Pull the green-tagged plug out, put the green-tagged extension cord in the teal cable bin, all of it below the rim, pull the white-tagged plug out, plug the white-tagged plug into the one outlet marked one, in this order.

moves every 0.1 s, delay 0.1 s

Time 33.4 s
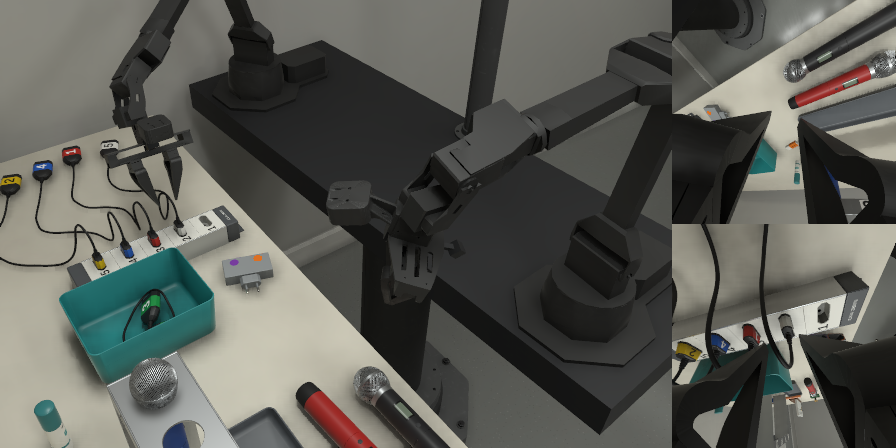C539 R428676482526586456587498548031 L516643396469594513485508401026

R509513481
R506506484
R504500486496500501469
hold
R502492490
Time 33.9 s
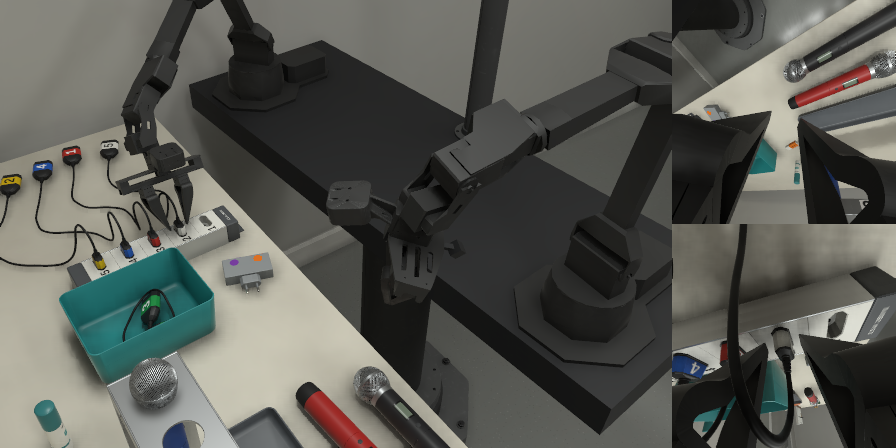C539 R431685478526586456587499549029 L516643396469594513485508401026

R501491491
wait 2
R499478488494501500500
R497466484493501500500
R496456483492502499500
R496448482491502499500
R496445482491501499500
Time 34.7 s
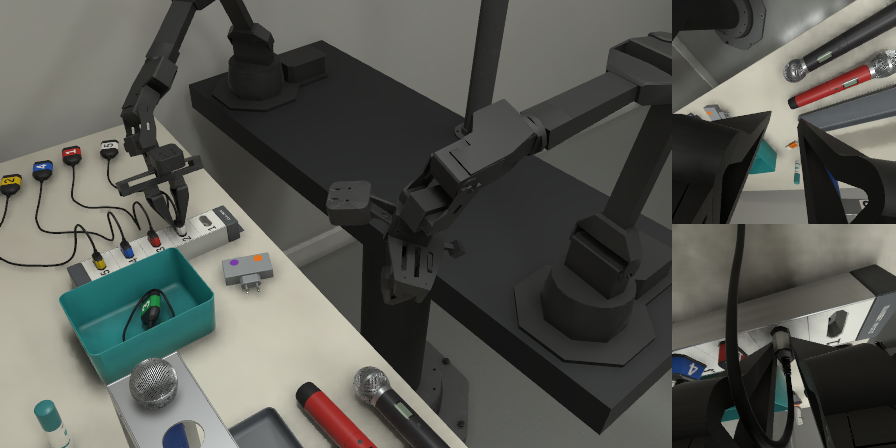C539 R432684478527586457587497549013 L516643396469594513485508401026

R496444483491500499500
R497444485492500500500
R498443487492500501500
R500443490
R503453498493500504500
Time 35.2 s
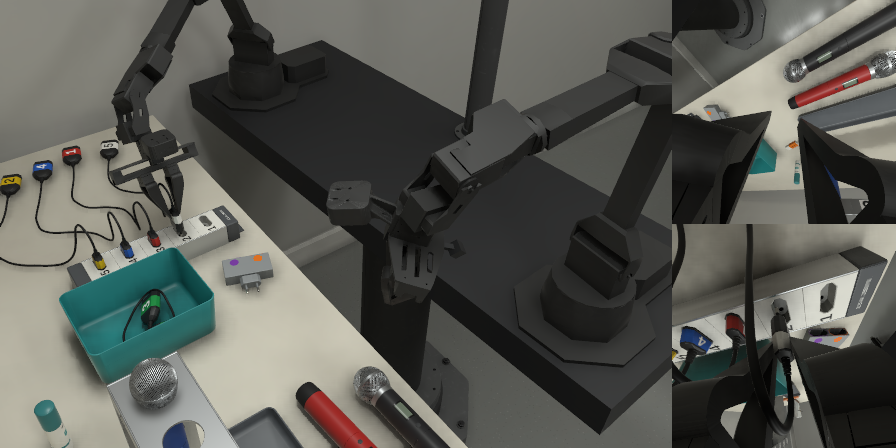C539 R431676476529585457587495549013 L516643396469594513485508401026

R503459500
R503465501494501504500
hold
hold
R502480498496500502500
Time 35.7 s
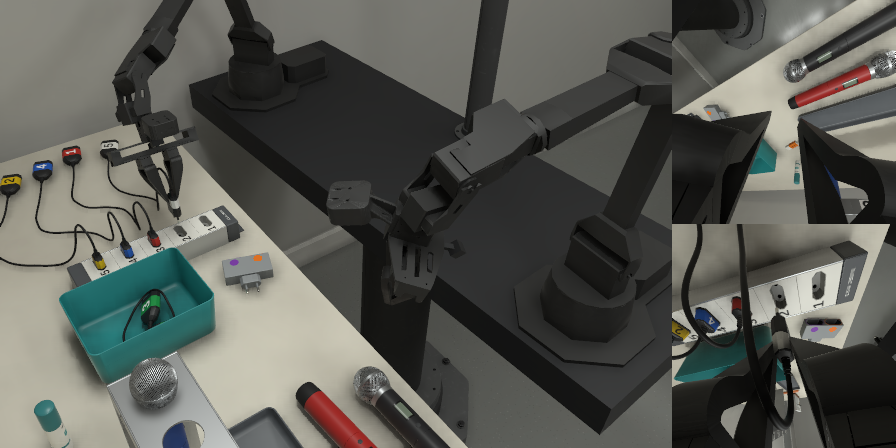C539 R431669477526585455587499549013 L516643396469594513485508401026

hold
hold
R510481502496500500500
R517483508497500500500
R526485514498500499500
R532488517498499498500
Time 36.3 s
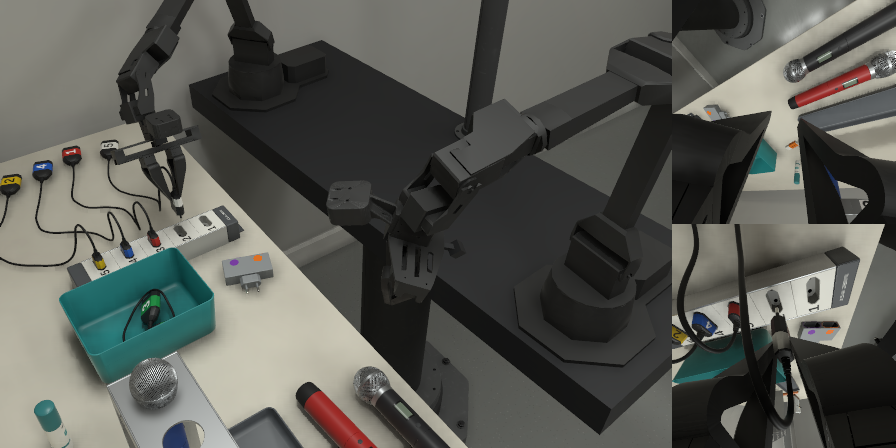C539 R433670479526586455588499548013 L516643396469594513485508401026

R529499516499499498500
R522509512500499498500
R513513506
R506511501
R503509499
